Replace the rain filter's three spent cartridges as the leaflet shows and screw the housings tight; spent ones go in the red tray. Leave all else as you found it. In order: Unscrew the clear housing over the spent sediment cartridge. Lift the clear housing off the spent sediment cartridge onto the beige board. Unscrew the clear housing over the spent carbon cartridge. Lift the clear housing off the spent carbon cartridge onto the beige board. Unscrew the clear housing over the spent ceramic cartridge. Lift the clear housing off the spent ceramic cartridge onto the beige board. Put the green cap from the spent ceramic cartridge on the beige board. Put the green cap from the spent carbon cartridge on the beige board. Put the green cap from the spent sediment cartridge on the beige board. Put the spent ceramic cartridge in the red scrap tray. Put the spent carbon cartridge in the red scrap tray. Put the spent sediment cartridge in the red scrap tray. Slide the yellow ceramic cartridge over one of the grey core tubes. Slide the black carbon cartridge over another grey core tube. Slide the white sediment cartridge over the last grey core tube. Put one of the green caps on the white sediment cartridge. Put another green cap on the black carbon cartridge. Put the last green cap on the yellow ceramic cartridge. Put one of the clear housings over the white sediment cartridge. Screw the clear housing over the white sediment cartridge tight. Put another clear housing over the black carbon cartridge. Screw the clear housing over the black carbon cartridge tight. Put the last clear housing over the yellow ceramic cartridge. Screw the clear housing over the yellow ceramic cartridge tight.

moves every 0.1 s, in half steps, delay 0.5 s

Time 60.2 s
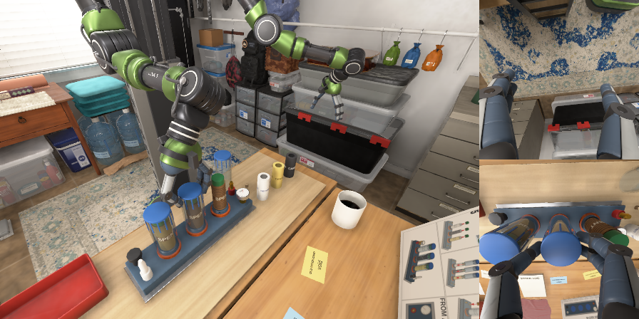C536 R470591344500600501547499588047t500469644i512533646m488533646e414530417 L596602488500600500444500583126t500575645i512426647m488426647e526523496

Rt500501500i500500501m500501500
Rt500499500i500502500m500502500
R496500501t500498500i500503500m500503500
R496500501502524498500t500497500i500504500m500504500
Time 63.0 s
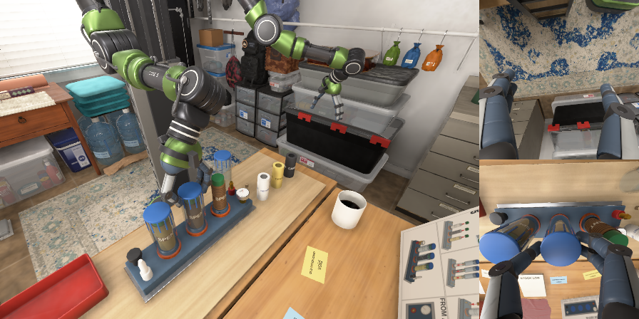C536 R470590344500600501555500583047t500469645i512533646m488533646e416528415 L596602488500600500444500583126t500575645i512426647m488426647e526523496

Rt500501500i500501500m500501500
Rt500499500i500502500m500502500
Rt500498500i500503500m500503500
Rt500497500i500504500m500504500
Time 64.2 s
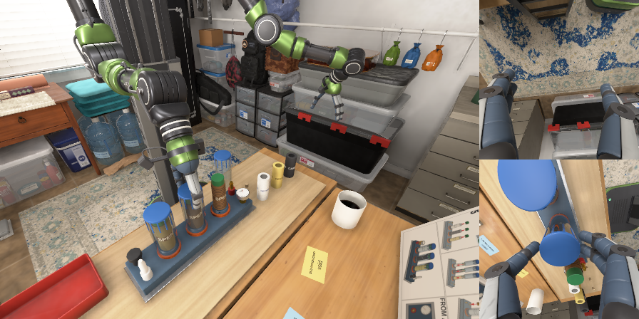C536 R471590344500600500449500586060t500461645i512538647m488538646e402536423 L596602488500600500444500583126t500575645i512426647m488426647e526522496

R498500498498620500500
R496500499498620500500
R496500501498620500500
R496500502500620500500
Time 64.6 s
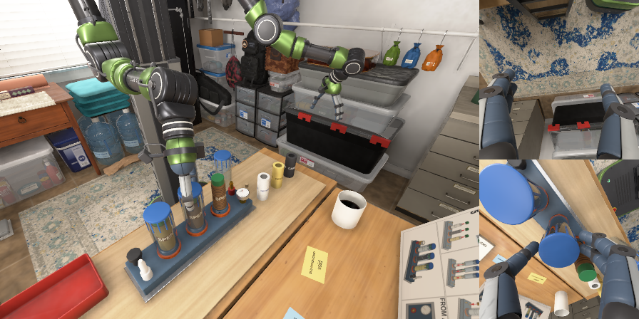C536 R470591344500600501488499599061t500461645i512538647m488538646e405535422 L596602488500600500444500583126t500575645i512426647m488426647e526522496

R496500502500622500500
R496498501500600502500t500505500i500495500m500495500
R496498501500560502500
R496498501500524500500t500505500i500495500m500495500
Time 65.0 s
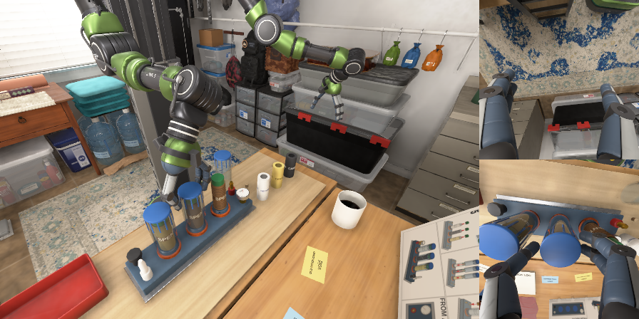C536 R470591344500600500559500580061t500461645i512538647m488538646e414529417 L596602488500600500444500583126t500575645i512426647m488426647e526522496

R496500501500508500500t500504500i500495500m500495500
R496500501500480500500t500503500i500497500m500497500
R498500498502438500500t500517496i500486497m500486497
R498502498502400500500t500529489i500476493m500476493
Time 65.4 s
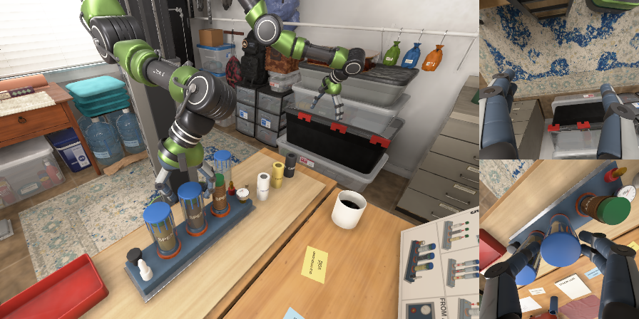C536 R470590344500600499598500521055t500464645i512536647m488536646e424518406 L596602488500600500444500583126t500575645i512426647m488426647e526523496

R498500498500382498500t500532487i500473492m500474492
R498500500498378498500t500530489m500475493
R498500500498376500500t500527491i500476494m500476494
R498500502498376500500t500525492i500477494m500478495
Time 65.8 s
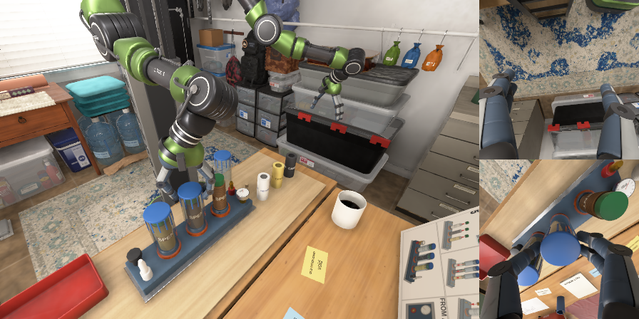C536 R470590344500600500595500532049t500467645i512534647m488534647e423520407 L596602488500600500444500583126t500575645i512426647m488426647e526523496

R498500502498376500500t500524493i500478495m500479495
R498500502498376498500t500523493i500479495
R498500502500378498500i500480495m500480495
R498500502500402498500t500512497i500490498m500490498
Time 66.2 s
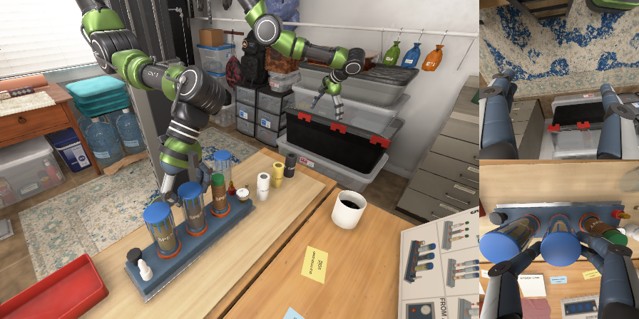C536 R470590344500600501555499583047t500469644i512533646m488533646e416528415 L596602488500600500444500583126t500575645i512426647m488426647e526523496

R498500500500444498500t500501500i500501500m500501500
R496500501500480498500t500499500i500502500m500502500
R496500501500498498500t500498500i500503500m500503500
R496500501500526500500t500497500i500503500m500503500
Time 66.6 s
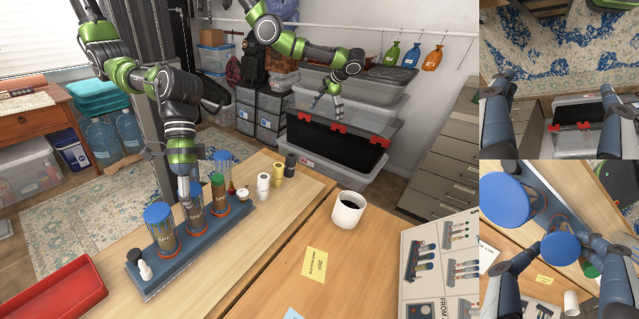C536 R471590344499600500471500596047t500468644i512532646m488532646e404535422 L596602488500600500444500583126t500575645i512426647m488426647e526523496

R496500501500566500500t500495500i500504500m500504500
R496500501500598500500t500495500i500503500m500503500
R496502501500614498500t500497501
R498500500500620500500
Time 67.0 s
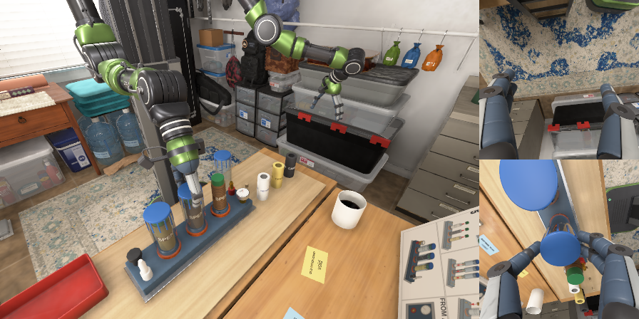C536 R471590344500600500449500586051t500466645i512535647m488535646e402536422 L596602488500600500444500583126t500575645i512426647m488426647e526522496

R498502500500620500500
R498500500498620500500
R496500501498620500500
R496500501500620500500
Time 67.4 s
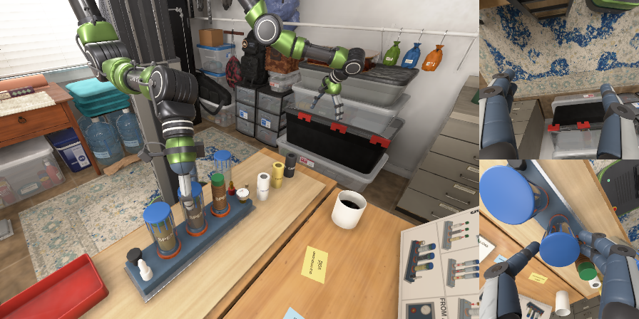C536 R470590344500600500498500600060t500461645i512538647m488538646e407534421 L596602488500600500444500583126t500575645i512426647m488426647e526522496

R496500501500620500500
R496500501500598502500t500505500i500495500m500495500
R496498501500558502500
R496500501502524500500t500505500i500495500
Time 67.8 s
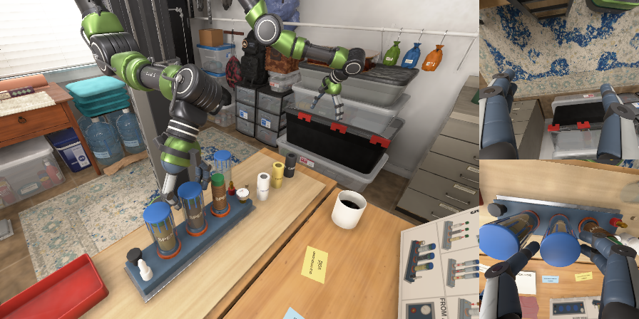C536 R470590344501600500560500580061t500461646i512538647m488538646e414529417 L596602488500600500444500583126t500575645i512426647m488426647e526522496

R496500502502508500500t500504500i500495500m500495500
R496500501500482500500t500504499i500497500m500497500
R498502498500438500500t500517495i500487497m500487497
R498502498500400500500t500530489i500477493m500477494
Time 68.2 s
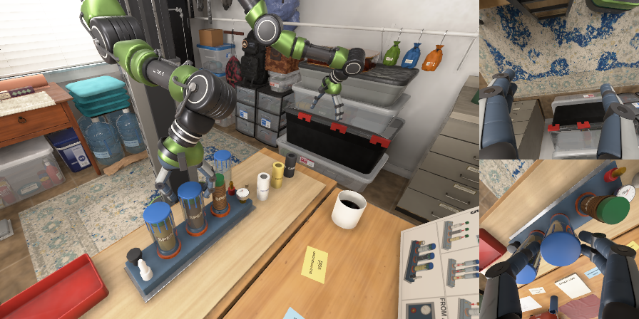C536 R470590344500600499597500524057t500463646i512537647m488537646e423520407 L596602488500600500444500583126t500575645i512426647m488426647e526523496

R498500500500382500500t500532487i500474492m500474493
R498500500498376498500t500530489i500474493
R498500500498376498500t500527491i500476494m500477495
R498500502498376500500t500526492i500477495m500478495
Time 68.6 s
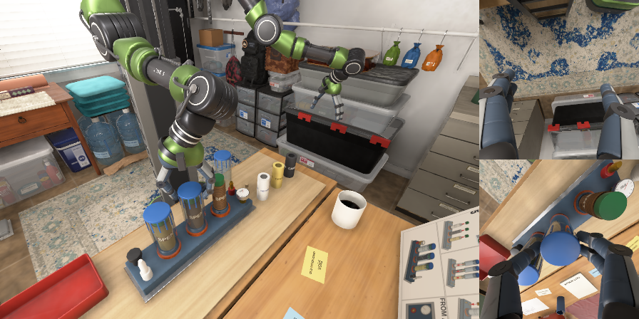C536 R470590344500600500597500525050t500467645i512534647m488534646e424518406 L596602488500600500444500583126t500575645i512426647m488426647e526523496

R498500502498376500500t500525492i500478495m500479495
R498500502498376500500t500524493i500479495m500480495
R498500502500378498500t500523493i500481495m500481496
R498500502500402498500t500512497i500490498m500490498
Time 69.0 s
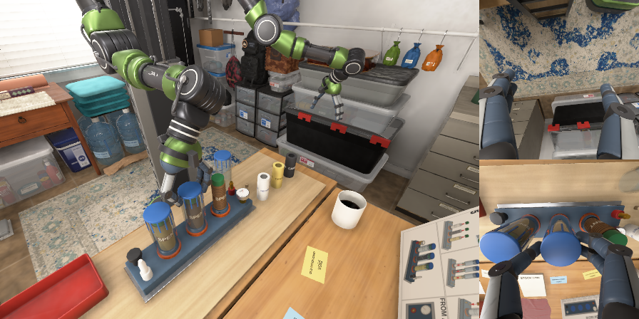C536 R470590344500600501555499583047t500469644i512533646m488533646e416528415 L596602488500600500444500583126t500575645i512426647m488426647e526523496

R498500500499444496500t500501500i500500501m500500501
Rt500499500i500501500m500501500
R496502501500496498500t500498500i500503500m500503500
Rt500497500i500503500m500503500
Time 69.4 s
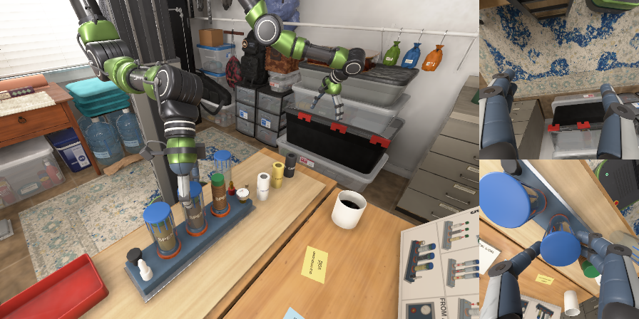C536 R471590344499600500480499598047t500468645i512533646m488533646e406534421 L596602488500600500444500583126t500575645i512426647m488426647e526523496

Rt500495500i500504500m500505500
Rt500495500m500503500
hold
R498500500500522500500
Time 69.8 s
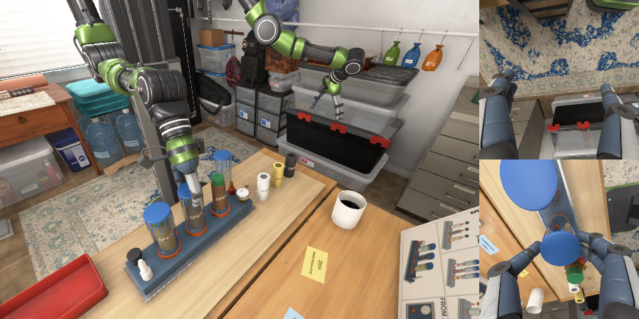C536 R471590344500600500449500586052t500466645i512535647m488535647e402536422 L596602488500600500444500583126t500575645i512426647m488426647e526522496

R496500502500564500500
R496500501500598500500t500500501
R496502501500616500500
R498502498500620500500
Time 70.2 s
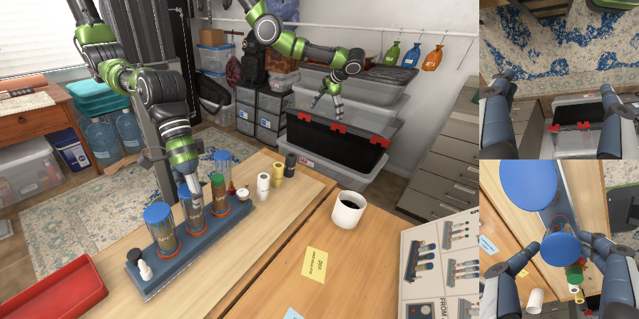C536 R471590344500600500449500586060t500461645i512538647m488538647e402536423 L596602488500600500444500583126t500575645i512426647m488426647e526522496

R498500500498622500500
R498500498498620500500
R496500501498620500500
R496500501500620500500
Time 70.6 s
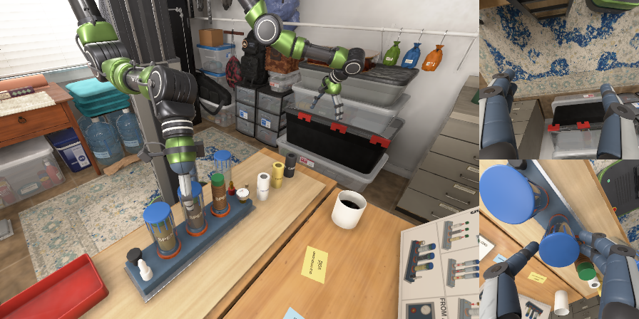C536 R470590344500600501488499599061t500460645i512538647m488538647e405535422 L596602488500600500444500583126t500575645i512426647m488426647e526522496

R496500502500620500500
R496498501500598502500t500505500i500495500m500495500
R496498501500560502500
R496498501502526500500t500505500i500495500m500495500
